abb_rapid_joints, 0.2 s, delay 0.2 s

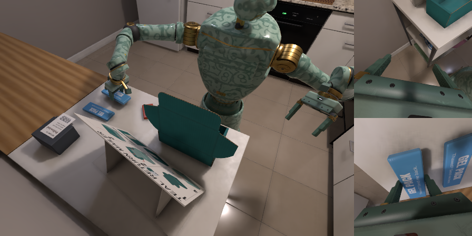R joints 115 61 -98 94 -147 125 -98, 560 -445 843, -3 -35 -94, 100 -7 -1, 57. L joints -11 59 63 144 -122 104 -52, 410 371 940, 64 -26 -72, -65 -69 -32, 110. Torso joints 157. Base. Camera 1014 156 1469, -57 -31 -76, -49 87 1
T_ROB_R: MoveAbsJ [114.6,60.9,-98.0,93.5,-147.2,124.7,-98.3], vmax, fine, tool0;
T_ROB_R: g_MoveTo 57.4;
T_ROB_L: MoveAbsJ [-10.7,59.3,63.3,143.9,-122.4,104.1,-52.3], vmax, fine, tool0;
T_ROB_L: g_MoveTo 110.0;
Set_torso [157.1];
Set_base [0.0,0.0,0.0];

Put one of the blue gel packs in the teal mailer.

T_ROB_R: MoveAbsJ [120.6,50.5,-100.0,96.7,-144.1,132.1,-90.9], vmax, fine, tool0;
T_ROB_R: g_MoveTo 47.4;
T_ROB_L: MoveAbsJ [-10.7,59.2,63.3,143.9,-122.4,104.1,-52.3], vmax, fine, tool0;
Set_base [-0.1,0.1,0.0];
